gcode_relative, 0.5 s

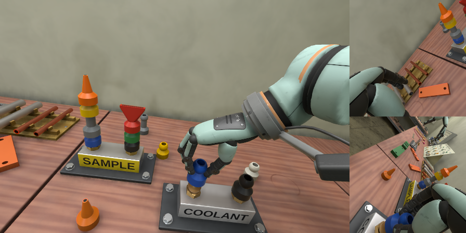R 486 -151 110, 12 2 -99, 49 87 7, 14, tips 13 24 104, 17 50 105, 3 52 105. L 597 282 204, 0 0 -100, -91 42 0, 81, tips 13 10 103, 18 -89 104, 3 -90 105. Base. Camera 316 -29 303, 83 -32 -46, -29 -95 13

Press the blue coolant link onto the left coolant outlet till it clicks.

T1 G91 G1 X0.4 Y-0.5 Z-1.9 A0.0 B0.0 C0.0 S0.4
